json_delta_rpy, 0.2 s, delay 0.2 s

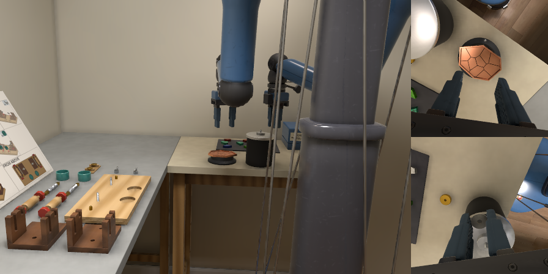R 435 28 149, 0 0 -100, -92 -39 0, 23. L 430 216 147, 0 0 -100, -31 95 0, 48. Base. Camera -934 331 409, 97 -3 -22, -3 -100 3

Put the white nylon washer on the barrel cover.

{"right": {"position": {"x": -5.8, "y": 14.3, "z": 0.5}, "grip": 0.01}}
